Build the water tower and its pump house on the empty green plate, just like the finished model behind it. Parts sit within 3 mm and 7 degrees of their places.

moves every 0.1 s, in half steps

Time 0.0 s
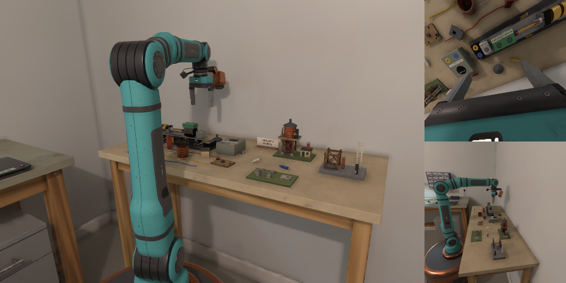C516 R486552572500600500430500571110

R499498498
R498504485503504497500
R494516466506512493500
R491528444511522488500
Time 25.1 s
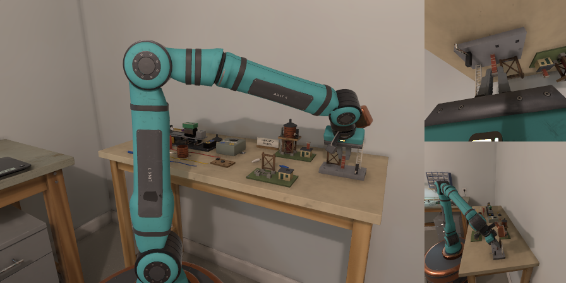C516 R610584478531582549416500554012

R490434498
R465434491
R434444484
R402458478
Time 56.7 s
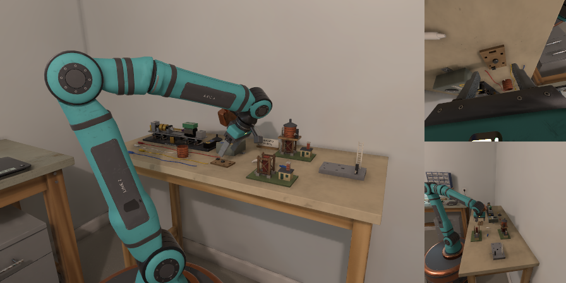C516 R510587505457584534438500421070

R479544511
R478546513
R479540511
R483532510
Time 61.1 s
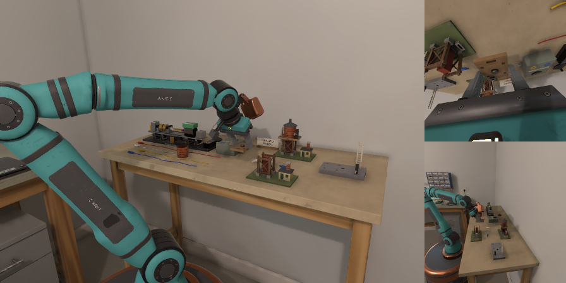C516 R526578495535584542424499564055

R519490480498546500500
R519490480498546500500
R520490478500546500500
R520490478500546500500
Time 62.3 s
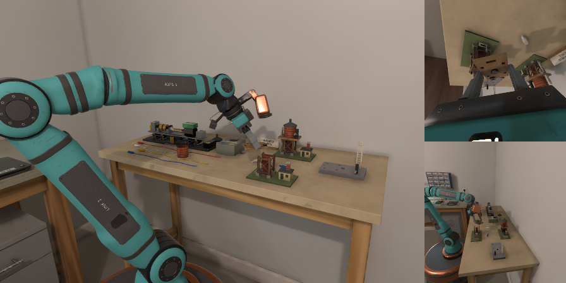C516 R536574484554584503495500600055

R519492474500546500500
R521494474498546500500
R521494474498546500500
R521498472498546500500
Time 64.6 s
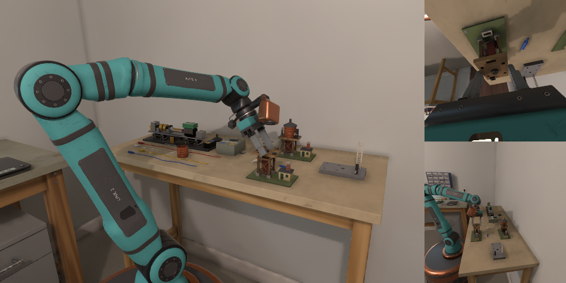C516 R544577474546584471554500584055

R498508500
R500508500
R500508500
R498508500
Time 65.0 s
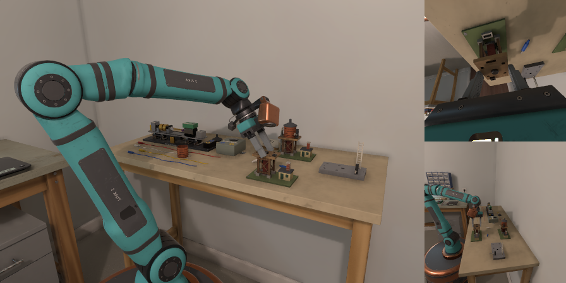C516 R544579474546584471554500584055

hold
hold
hold
R500500498500500500510
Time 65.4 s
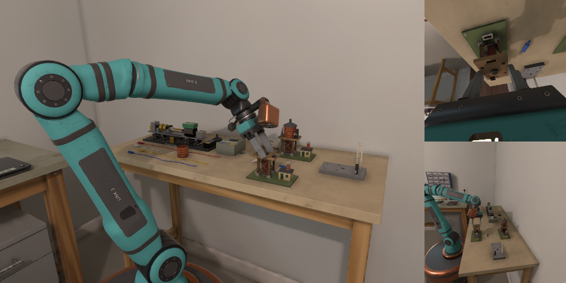C516 R544579474546584471554500584055

R500500498500500500507
hold
hold
R498496500
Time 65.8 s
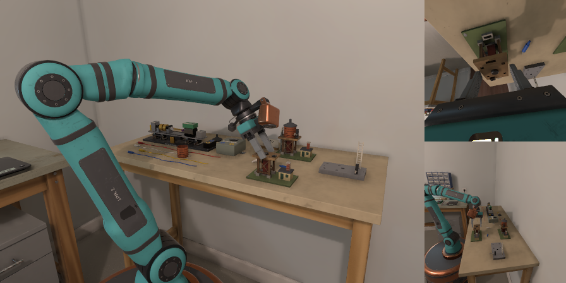C516 R544579474546584471554500584062

R488480505
R481460512
R491448512500494500500
R512450509500486500500
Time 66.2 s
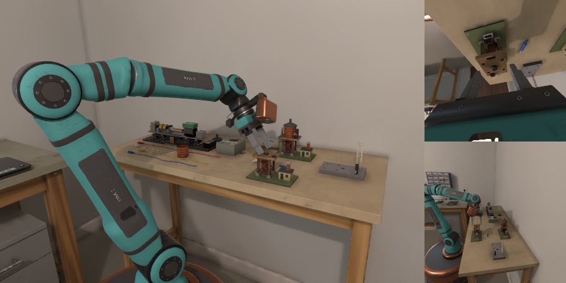C516 R542574475546584471553500585062

R545460501500474500500
R569468495500466500500
R582474492499460498500
R585478490499456498493
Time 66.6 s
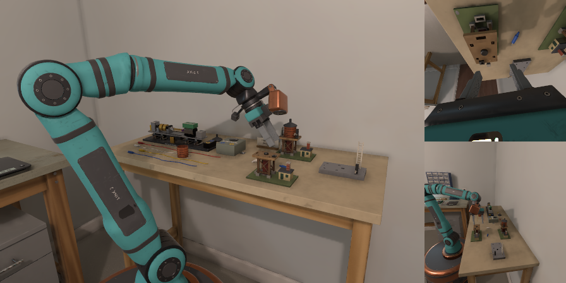C516 R552569475550584480538500593062

R581482491499456496500
R579484491500456498490
R574486494500456498500
R572488493500456498494
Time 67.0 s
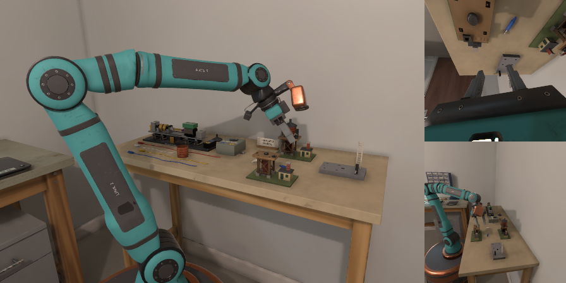C516 R565566474554584493512500599049

R568490492501456496500
R566490492501456496495
R565490494501456496500
R564490493500456498495
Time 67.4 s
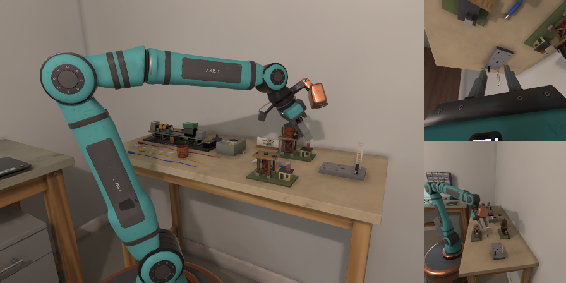C516 R577565473555583508486500599038

R565490494500456498500
R564490493500456498497
R564490493501456496500
R564492493501456496500
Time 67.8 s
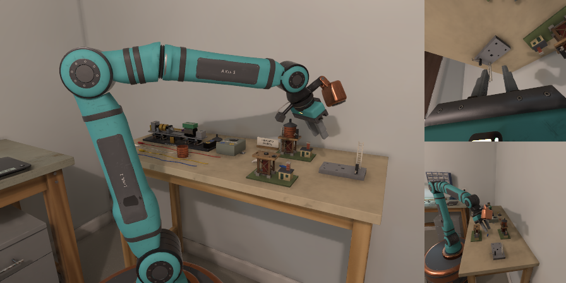C516 R588564472551583522461500592030

R565492494500456498500
R567494494500456498500
R569494495500456498500
R572496493500456498500
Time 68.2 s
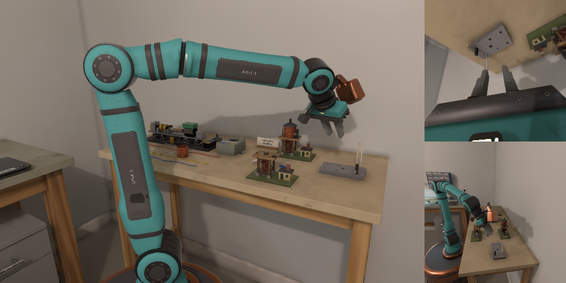C516 R600563471545582534439500579030

R576498494500456498500
R580500493502456500500
R575506498502462500500
R566510500502470499500
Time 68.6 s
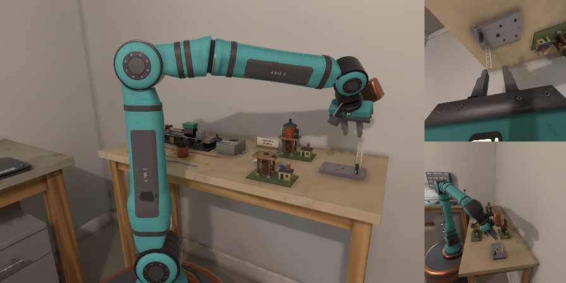C516 R613563470535582545421500561030

R544512507500480498500
R525512508
hold
hold
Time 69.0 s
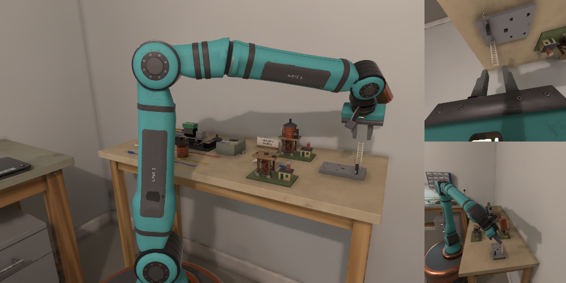C516 R620566471531582548416500554030

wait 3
R496498501
hold
R496496501
R496496501
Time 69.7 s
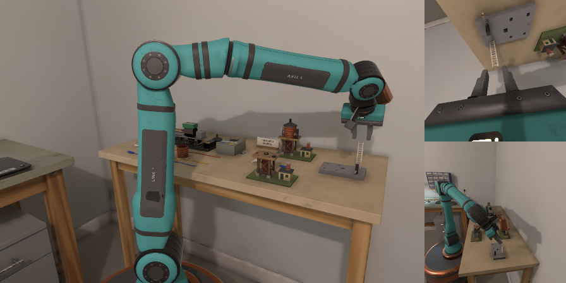C516 R619566471531582548416500554030

hold
hold
R499514504502500499500
R502530507507500496500
R507542514510500494500
